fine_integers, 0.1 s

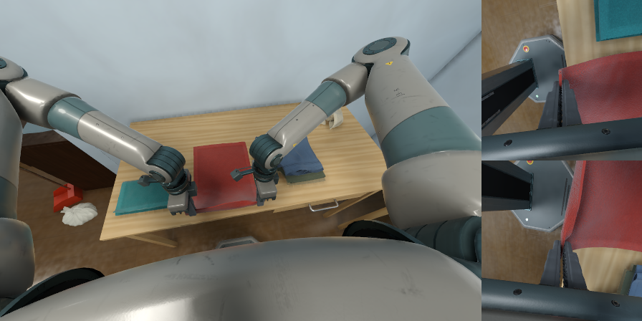R 305 -111 938, -18 1 -98, 98 0 -18, 6. L 305 138 937, -17 0 -98, 98 0 -17, 3. Base. Head -9 57. Camera 125 -11 1525, 53 -8 -84, -15 -99 0
30468,-11103,93758,-21268,-21258,1832,559,30512,13796,93697,-21260,-21327,1827,275,0,0,0,-1515,10007

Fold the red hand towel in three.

32426,-11079,93391,-21139,-21119,2169,707,32784,13878,93332,-21131,-21188,2166,30,2,-18,0,-1512,10004
